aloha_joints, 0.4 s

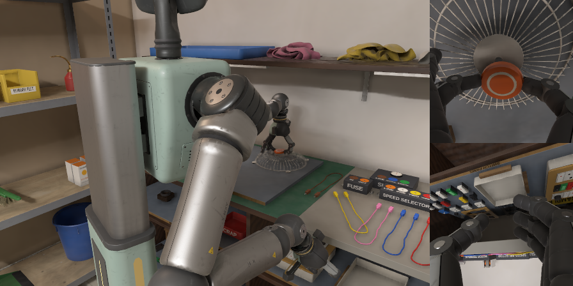R joints -47 23 0 135 -1 -47 -66, 351 -280 744, 64 0 -77, 0 100 0, 29, tips 0 -24 145, 23 23 147, 0 22 147, -23 23 147. L joints 48 2 -2 57 14 -103 89, 714 267 849, 4 -1 -100, 24 -97 2, 43, tips 0 31 130, 23 -77 145, 0 -29 133, -23 -78 145. Torso joints 710. Base. Camera -318 -747 1369, 53 79 -31, 83 -56 -2
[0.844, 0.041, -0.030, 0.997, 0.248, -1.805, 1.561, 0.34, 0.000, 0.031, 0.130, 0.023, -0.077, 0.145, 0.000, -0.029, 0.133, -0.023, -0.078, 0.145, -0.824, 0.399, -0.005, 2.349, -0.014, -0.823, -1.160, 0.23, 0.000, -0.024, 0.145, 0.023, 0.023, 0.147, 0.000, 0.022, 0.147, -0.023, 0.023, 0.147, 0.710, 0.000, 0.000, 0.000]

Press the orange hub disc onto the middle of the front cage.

[0.960, 0.046, -0.020, 0.785, 0.236, -1.748, 1.576, 0.22, 0.000, 0.017, 0.125, 0.023, -0.077, 0.146, 0.000, -0.007, 0.123, -0.023, -0.078, 0.145, -0.825, 0.399, -0.005, 2.349, -0.014, -0.821, -1.160, 0.24, 0.000, -0.024, 0.145, 0.023, 0.023, 0.147, 0.000, 0.022, 0.146, -0.023, 0.023, 0.146, 0.710, 0.000, 0.000, 0.000]
